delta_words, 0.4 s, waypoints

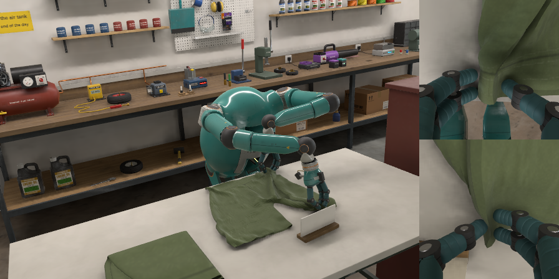R 357 749 1292, 19 96 -19, 75 -2 66, 6, tips 0 -10 143, 12 13 145, -12 12 145. L 222 763 1688, -4 100 -2, -90 -4 -44, 26, tips 0 23 146, 12 -21 146, -12 -20 147. Base. Camera 781, -3 33 94, 100 8 0

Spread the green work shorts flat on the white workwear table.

R right 0 open 14t500491503i500506502m500505501 L down 2 tipaway 0 close 26t500473488i500520492m500520492 B500500500
